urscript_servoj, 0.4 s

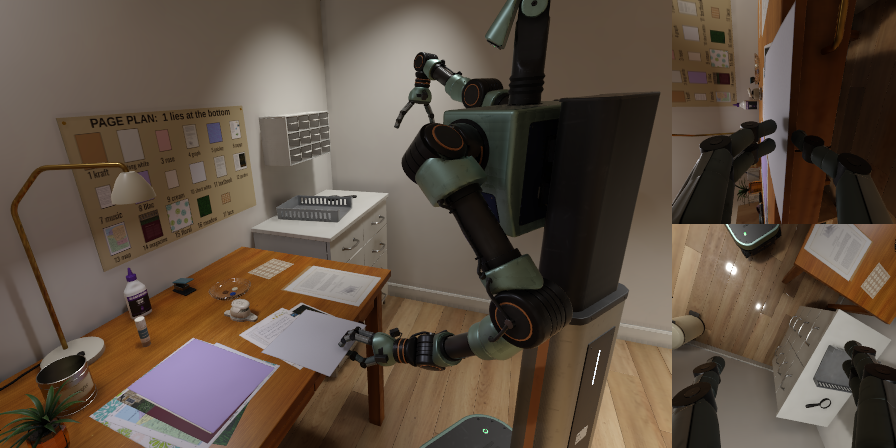R joints 103 6 16 7 -113 -65, 690 -273 517, 10 13 -99, 46 88 16, 126, tips 0 -75 146, 12 74 147, -12 74 147. L joints -48 -2 97 -127 -38 141, 267 346 -1, 83 51 -24, -21 -13 -97, 16, tips 0 17 145, 12 -16 146, -12 -16 146. Torso joints 715. Base. Camera -435 744 640, 83 -46 -33, -50 -86 -6
servoj([1.7979, 0.1028, 0.2710, 0.1231, -1.9736, -1.1364]) # right
rq_move(0) # right
set_thumb([0.000, -0.075, 0.146]) # right
set_index([0.012, 0.074, 0.147]) # right
set_middle([-0.012, 0.074, 0.147]) # right
servoj([-0.8309, -0.0338, 1.6858, -2.2229, -0.6692, 2.4598]) # left
rq_move(223) # left
set_thumb([0.000, 0.017, 0.145]) # left
set_index([0.012, -0.016, 0.146]) # left
set_middle([-0.012, -0.016, 0.146]) # left
set_torso([0.715])
set_base([0.000, 0.000, 0.0000])

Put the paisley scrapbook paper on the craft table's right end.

servoj([1.7965, 0.1030, 0.2745, 0.1233, -1.9756, -1.1362]) # right
servoj([-0.7965, -0.0146, 1.6568, -2.2318, -0.6967, 2.4711]) # left
rq_move(222) # left
set_thumb([0.000, 0.016, 0.145]) # left
set_index([0.012, -0.016, 0.147]) # left
set_middle([-0.012, -0.016, 0.147]) # left
set_base([0.000, 0.000, 0.0001])
